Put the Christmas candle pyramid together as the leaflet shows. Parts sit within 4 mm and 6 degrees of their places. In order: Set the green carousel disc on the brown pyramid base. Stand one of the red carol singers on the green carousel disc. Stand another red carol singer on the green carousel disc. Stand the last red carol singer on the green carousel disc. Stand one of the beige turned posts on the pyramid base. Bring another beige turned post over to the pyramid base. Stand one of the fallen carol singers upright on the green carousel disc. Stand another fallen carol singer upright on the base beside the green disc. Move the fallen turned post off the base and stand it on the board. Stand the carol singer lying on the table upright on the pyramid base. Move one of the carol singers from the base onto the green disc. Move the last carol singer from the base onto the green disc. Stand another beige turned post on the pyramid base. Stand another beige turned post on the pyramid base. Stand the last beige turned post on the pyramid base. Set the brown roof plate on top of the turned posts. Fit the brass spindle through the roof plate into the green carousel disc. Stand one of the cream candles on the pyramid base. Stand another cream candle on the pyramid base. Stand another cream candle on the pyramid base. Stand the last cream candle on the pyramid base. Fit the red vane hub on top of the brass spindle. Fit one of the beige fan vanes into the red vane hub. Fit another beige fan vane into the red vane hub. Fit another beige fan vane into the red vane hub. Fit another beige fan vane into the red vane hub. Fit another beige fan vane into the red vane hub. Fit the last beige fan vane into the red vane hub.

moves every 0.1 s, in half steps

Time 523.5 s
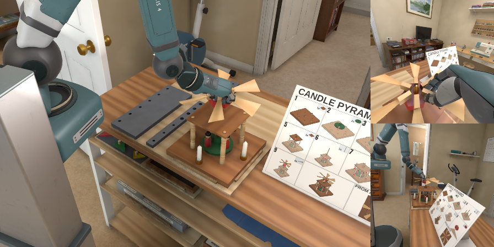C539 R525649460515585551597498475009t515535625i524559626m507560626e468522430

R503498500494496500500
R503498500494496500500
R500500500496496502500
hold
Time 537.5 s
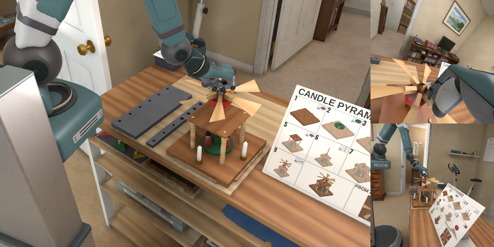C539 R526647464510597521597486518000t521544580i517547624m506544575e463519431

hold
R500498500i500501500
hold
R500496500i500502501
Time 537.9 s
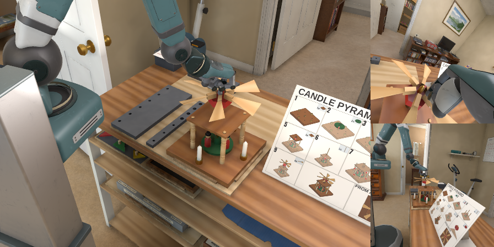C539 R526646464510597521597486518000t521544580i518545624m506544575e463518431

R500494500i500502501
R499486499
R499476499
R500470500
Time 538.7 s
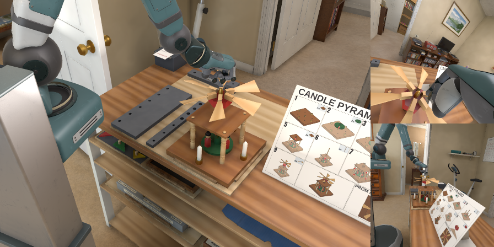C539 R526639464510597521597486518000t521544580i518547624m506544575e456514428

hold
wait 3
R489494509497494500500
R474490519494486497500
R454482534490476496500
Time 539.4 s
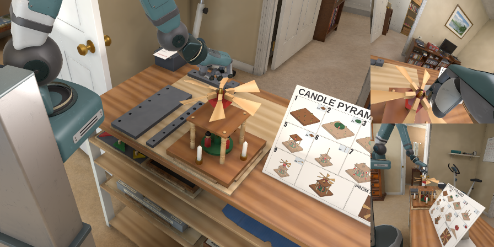C539 R523638466510598519596486525000t521544580i518547624m506544575e454513428

R441478546487470496500
R432480552486466498500
R431486556484464496500
R432494557484462496500
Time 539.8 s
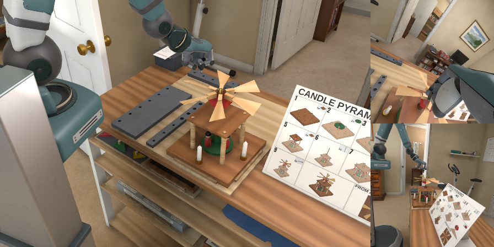C539 R509634476509599510586487549000t521544580i518547624m506544575e445510429

R435498557487462496500
R437506556486464498500
R438516554486464498500
R441530551484462496500
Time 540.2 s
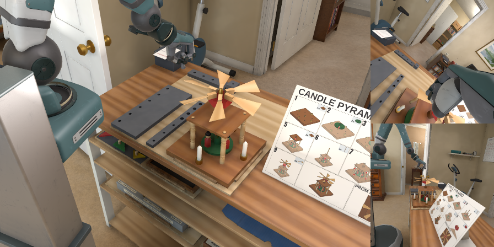C539 R497636486510599502570491571000t521544580i518547624m506544575e442510432

R445542547484462496500
R450558544486464495500
R454572540486466495500
R459578535486468495500
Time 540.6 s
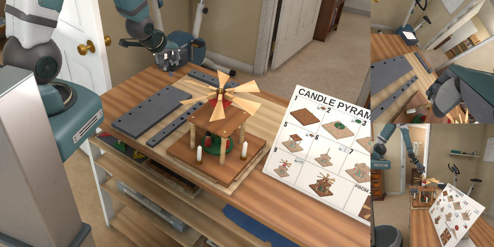C539 R488649493515599494549498587000t521544580i518547624m506544575e446514442

R463572531487470496500
R471552522490478496500
R482532513494486497500
R490516505
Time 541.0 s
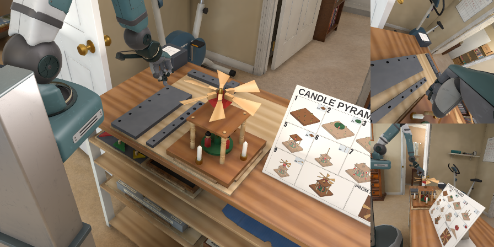C539 R483659497518598490537503593000t521544580i518547624m506544575e451521453

R494506503500498500500
hold
hold
R500500500
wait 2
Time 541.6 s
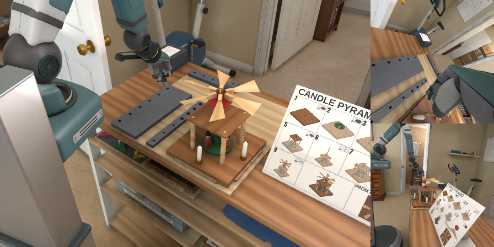C539 R483659497518598490536503593000t521544580i518547624m506544575e451522454

hold
Rt500501502i499504501
Rt499500515i499518504m499501511
Rt497483537i501534505m499510532
Rt495455541i504549500m499538547
Rt495448527i505542497m501559538
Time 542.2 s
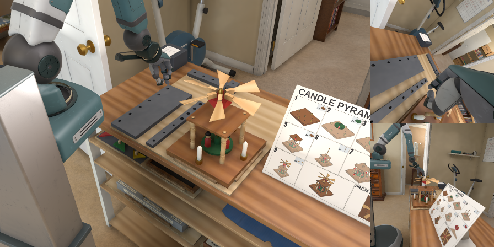C539 R483659497518598490536503593020t518530615i518577629m505553607e451522454

Ri503524496m501552518
Rt499480499i504514497m501530503
Rt500492498i503507498
Rt500496499
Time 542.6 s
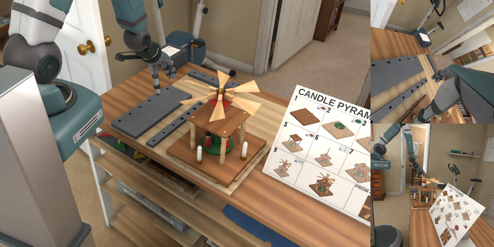C539 R483659497518598490536503593096t515490624i523604625m506605625e451522454

Rm500501500
hold
hold
hold
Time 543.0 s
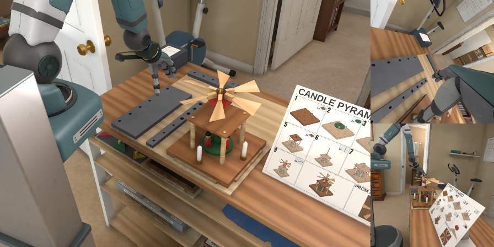C539 R483659497518598490536503593096t515488623i524606624m506606626e451522454

hold
hold
hold
hold
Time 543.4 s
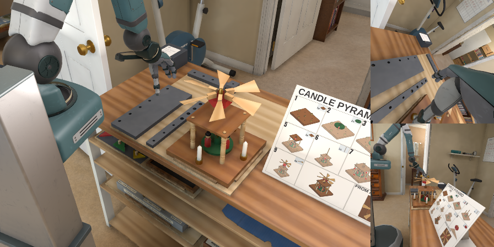C539 R483659497518598490536503593096t515488623i524606624m506606626e451522454

done
